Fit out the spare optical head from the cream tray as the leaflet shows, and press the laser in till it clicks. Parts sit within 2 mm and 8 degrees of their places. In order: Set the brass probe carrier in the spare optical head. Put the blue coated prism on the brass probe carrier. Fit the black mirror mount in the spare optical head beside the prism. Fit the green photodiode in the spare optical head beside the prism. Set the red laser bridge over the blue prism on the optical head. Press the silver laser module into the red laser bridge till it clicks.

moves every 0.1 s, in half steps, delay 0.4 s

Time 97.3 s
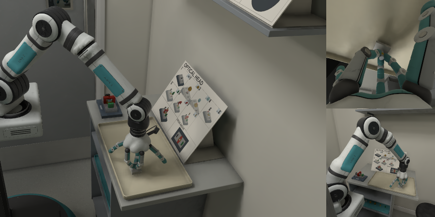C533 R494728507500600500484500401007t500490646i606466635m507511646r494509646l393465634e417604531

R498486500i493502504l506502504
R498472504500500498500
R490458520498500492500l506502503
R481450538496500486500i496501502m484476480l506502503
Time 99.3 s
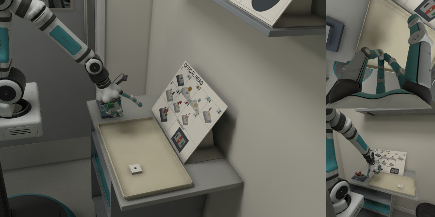C533 R470709574542590508485516402006t500490645i590471645m508510646r495509646l411471645e369586547

R470498593493500534500
R470500591487500536500
R474502585485500534500
R478502571485500528500
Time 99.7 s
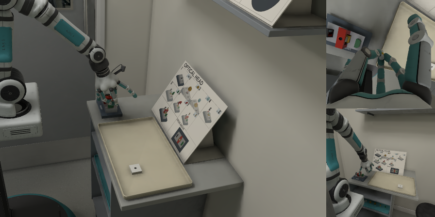C533 R463708593528596509483514403006t500490645i590471645m508510646r495509646l411471645e373587550

R483506546490502518500
R489508524496502508500t501532473i498501501m480473474r515474476l501500501
R494504508500500504500t501527479m483476479r513478481l502501501
Rt501527480m483477480r512479482l501500500
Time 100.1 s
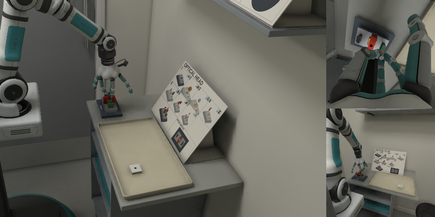C533 R456709611505600497481498402006t500490645i590471645m508510646r495509645l411471645e386590561

Rt501527480
Rt501527480i500500499l499500499
Rt501527480
Rt501527480i501499499l499500500
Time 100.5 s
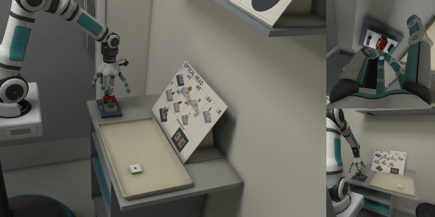C533 R455710615500600495480495402006t500490646i588472646m508510646r495509646l413472646e389591564

R500498496t501527480
Rt501527480
R500496496t501527480
Rt502527480
Rt502527480
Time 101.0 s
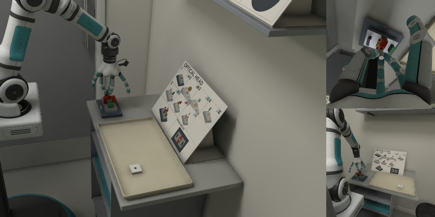C533 R455710615500600495480496402006t500490646i588471645m508510646r495509646l411471645e389591564

Rt502527480
R500500498502500498500t502527480
R500502498504500496500t502527480r512479482
R498502496t502527480
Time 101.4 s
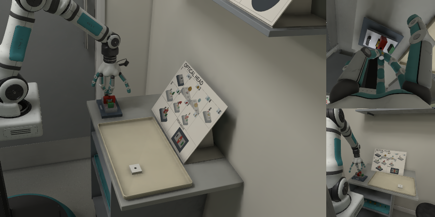C533 R455710614500600496480496402006t500490646i589471645m508510646r495509646l411471645e389591564

R498504498502500498500t502527480
R500504498t502527480
R498502498502500500500t502527480
Rt502527479
Rt502527479
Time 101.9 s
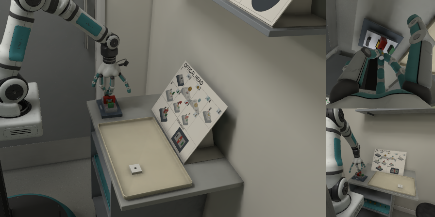C533 R455711614502600497480498402006t500490646i589471645m508510646r494509646l411471645e388591563

Rt502527479
Rt502527480
Rt502527480
R498500496t502527479
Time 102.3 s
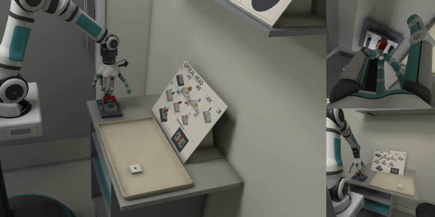C533 R455712614502600498480499402006t500490646i589471645m508510646r494509646l411471645e388591563

R498502496t502527479
R500502496t502527479
Rt502527480
Rt502529478m482475478r513477481
Rt502532474m481473474r515475477
Rt502535469m479471470r517473473
R498504498t503536467m478470468r517472471
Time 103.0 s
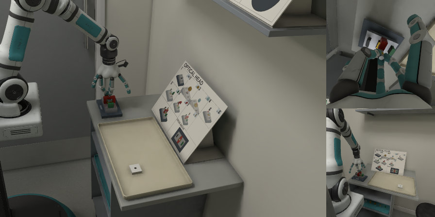C533 R455712614502600498480499402006t500490646i589471645m508510646r494509645l411471645e388591563

R498508498t503536468r517472472
R498510498t503536467
R498512496t503536468
R498516496t503536468
R498518496t503536468
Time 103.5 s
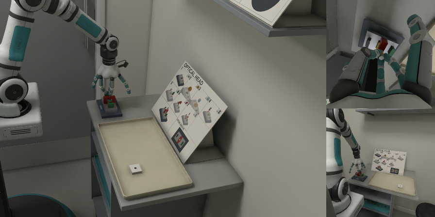C533 R455713614502600498480499402006t500490646i589471645m508510646r495509645l411471645e388591564

R498520496t503536468
R498524496t500537466m478471471r519473473
hold
R500510496
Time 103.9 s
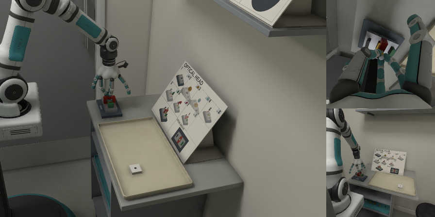C533 R455713614503600499480499402006t500490646i589471645m508510646r495509645l411471645e389591564

R500506496
R500502496
R500500496
hold
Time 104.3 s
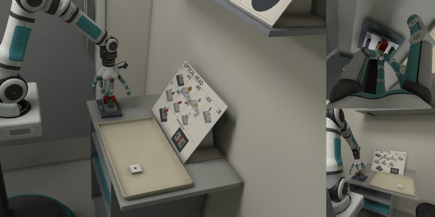C533 R455714614503600498480499402006t500490646i589471645m508510646r495509645l411471645e389591564

hold
Rt500521485m488483487r510484488
Rt500499500m500499500r500499500
Rm500501500r500501500
Rm500501500r500501500
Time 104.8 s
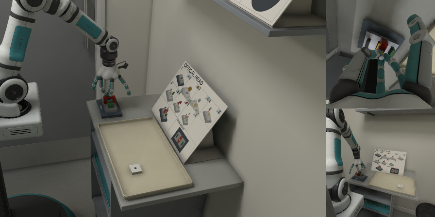C533 R455714614502600498480499402008t500488646i589471645m508510647r494510646l411471645e389591564

Rt500500499r500501499
Rt500499499i502500499m500500499r500501499l498499499
Rt500495499i503499499m503503499r497503499l497499499
R498498498t500490500i513496493m505507499r493508500l487496493
Rt500489501i516495491m506508500r493508501l485495491
Rt500494501i515495490m503505501r495505502l487496492
Ri512496491r498502501l489496492
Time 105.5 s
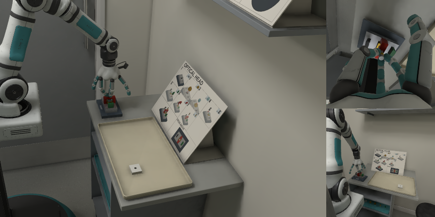C533 R455714614502600498480499402012t500487646i589471645m509512647r493512645l411471645e389591564

Ri508497493l491497493
Ri506498495l495498495
Rl496499496
Rl497499497
